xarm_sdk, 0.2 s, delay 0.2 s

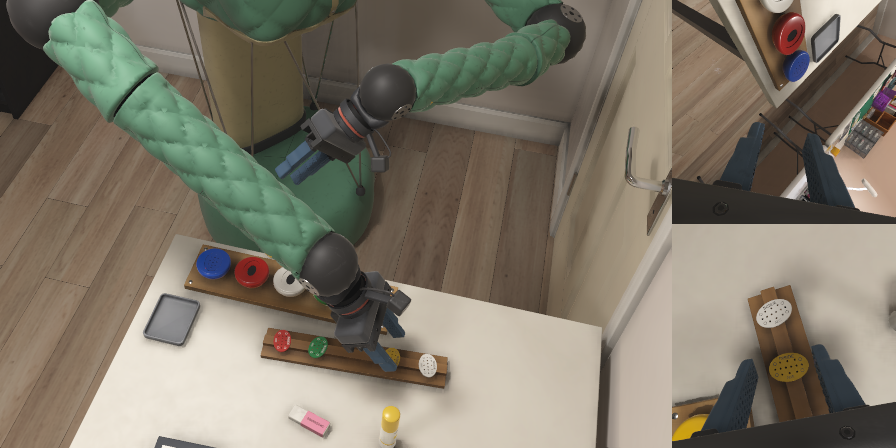R 936 -385 53, 39 32 -87, 64 -77 0, 50. L 621 -358 148, -22 -75 -62, 4 -64 76, 36. Camera 1370 -811 1101, -51 37 -78, 58 81 1
right.set_servo_cartesian([936.3, -385.1, 52.5, -179.9, -30.1, 39.4])
right.set_gripper_position(386)
left.set_servo_cartesian([621.4, -357.5, 148.1, 129.2, 9.8, -8.1])
left.set_gripper_position(279)

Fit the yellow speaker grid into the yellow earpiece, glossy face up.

right.set_servo_cartesian([936.5, -385.4, 28.8, -179.9, -30.1, 39.4])
left.set_servo_cartesian([621.1, -358.8, 147.3, 129.1, 9.8, -8.1])
